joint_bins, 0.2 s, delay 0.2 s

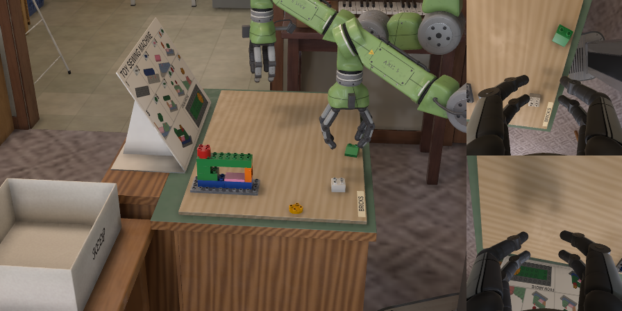R joints 37 -7 76 49 109 161 -11, 431 -461 155, 1 0 -100, 13 99 0, 50, tips 18 -33 146, 18 33 147, -18 33 146, -18 -33 146. L joints -53 -18 73 58 60 -148 100, 326 -124 99, 0 0 -100, -97 23 0, 49, tips 18 33 147, 18 -33 147, -18 -33 147, -18 33 147. Torso joints 707. Base. Camera 968 1285 891, -22 -85 -48, -97 26 -2

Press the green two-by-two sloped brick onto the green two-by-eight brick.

132 128 128 127 129 127 125 102 128 128 128 128 128 128 128 128 128 128 128 128 116 139 116 126 124 134 111 100 128 128 128 128 128 128 128 128 128 128 128 128 128 128 128 128
